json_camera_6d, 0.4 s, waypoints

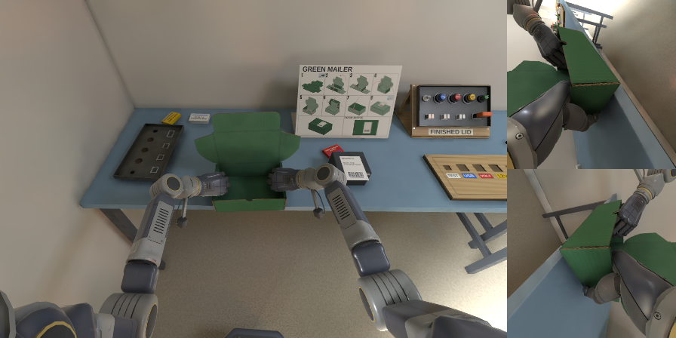R 97 55 843, -2 4 100, -100 6 -2, 15, tips 16 31 124, 21 61 125, 4 62 125, -13 58 121, -27 59 109. L -132 68 840, -5 1 100, -100 4 -5, 5, tips 15 -41 123, 21 -61 124, 4 -61 126, -13 -61 122, -27 -62 109. Base. Camera 1502, 0 -65 -76
{"right": {"position": [0.097, 0.055, 0.843], "rotation": [0.058, 0.998, -0.036, -0.998, 0.058, -0.018], "gripper": 0.015, "thumb": [0.016, 0.031, 0.124], "index": [0.021, 0.061, 0.125], "middle": [0.004, 0.062, 0.125], "ring": [-0.013, 0.058, 0.121], "little": [-0.027, 0.059, 0.109]}, "left": {"position": [-0.132, 0.068, 0.840], "rotation": [0.041, 0.999, -0.013, -0.998, 0.040, -0.047], "gripper": 0.005, "thumb": [0.015, -0.041, 0.123], "index": [0.021, -0.061, 0.124], "middle": [0.004, -0.061, 0.126], "ring": [-0.013, -0.061, 0.122], "little": [-0.027, -0.062, 0.109]}, "base": [0.000, 0.000, 0.000]}

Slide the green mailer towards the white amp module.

{"right": {"position": [0.097, 0.054, 0.842], "rotation": [0.058, 0.998, -0.036, -0.998, 0.058, -0.018], "gripper": 0.007, "thumb": [0.015, 0.031, 0.124], "index": [0.021, 0.051, 0.126], "middle": [0.004, 0.054, 0.125], "ring": [-0.012, 0.052, 0.122], "little": [-0.027, 0.053, 0.109]}, "left": {"position": [-0.134, 0.065, 0.835], "rotation": [0.040, 0.999, 0.006, -0.999, 0.040, -0.034], "gripper": 0.000, "thumb": [0.016, -0.053, 0.118], "index": [0.021, -0.057, 0.123], "middle": [0.004, -0.056, 0.124], "ring": [-0.013, -0.058, 0.121], "little": [-0.028, -0.061, 0.109]}, "base": [0.000, 0.000, 0.000]}
